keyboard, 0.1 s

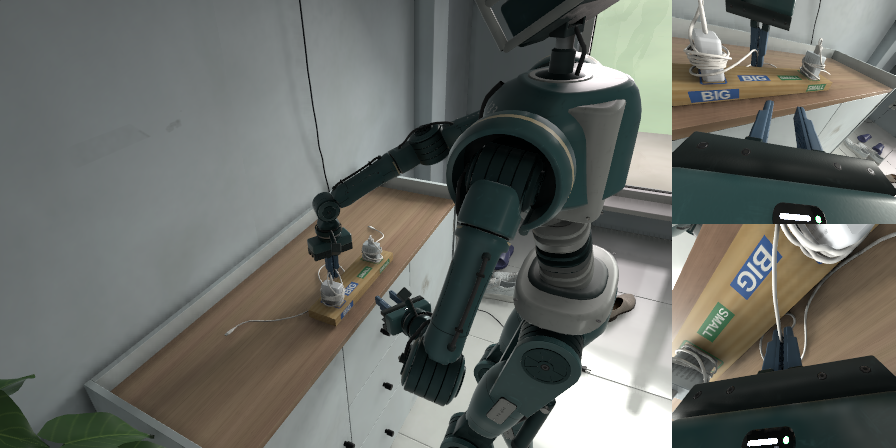R -70 777 1071, 0 100 0, -89 0 -45, 3. L 65 779 952, -42 17 89, 90 -2 43, 30. Base. Camera 809, -4 50 86, 100 8 0

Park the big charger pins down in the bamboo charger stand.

R> d1 f1 w2 e1 x3
